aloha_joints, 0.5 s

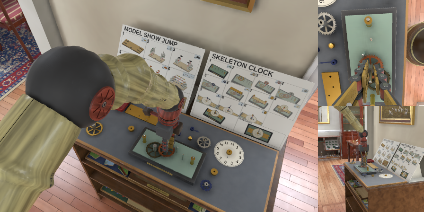R joints 5 27 34 80 0 38 86, 644 -53 86, 1 0 -100, -100 2 -1, 12. Torso joints 259. Base. Camera 200 -225 895, 58 27 -77, 44 -90 1
[0.087, 0.463, 0.599, 1.402, -0.003, 0.658, 1.509, 0.09, 0.259, 0.000, 0.000, 0.000]

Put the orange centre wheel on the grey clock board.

[0.088, 0.396, 0.568, 1.425, -0.002, 0.734, 1.507, 0.06, 0.259, 0.000, 0.000, 0.000]
